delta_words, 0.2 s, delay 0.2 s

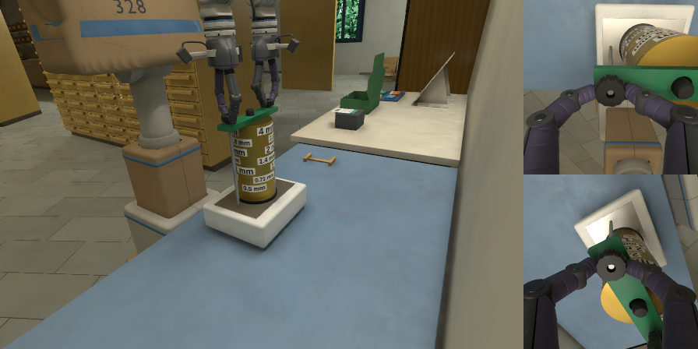R -79 151 601, 0 100 0, -44 0 90, 24, tips 0 -20 145, 0 21 146. L 6 151 731, 0 100 0, -51 0 -86, 24, tips 0 20 145, 0 -20 146. Base. Camera 461, -3 44 90, 100 6 0

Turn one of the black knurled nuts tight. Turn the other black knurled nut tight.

R left 1 cw 34 close 15t500527487i500461479 L up 1 cw 24 close 15t500472486i500541476 B500500500
